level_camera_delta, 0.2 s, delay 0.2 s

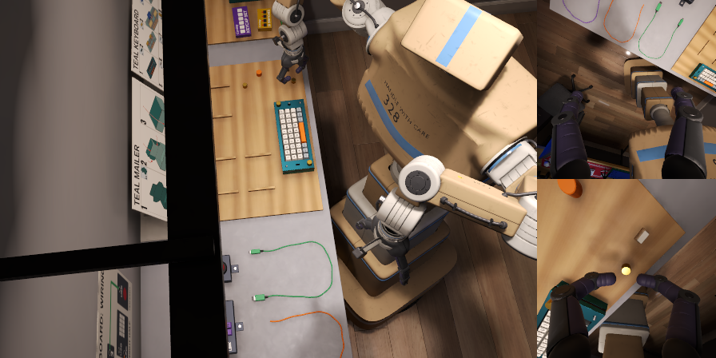R 30 1593 1121, 1 100 1, 75 -1 67, 26, tips 0 -22 130, 0 21 131. L 201 1160 362, 0 100 0, -56 0 83, 126, tips 0 75 146, 0 -74 147. Base. Camera 1633, -3 91 42, 100 3 0

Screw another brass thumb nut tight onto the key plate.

R500501499500500500499i500500500 L500500500 B500500500
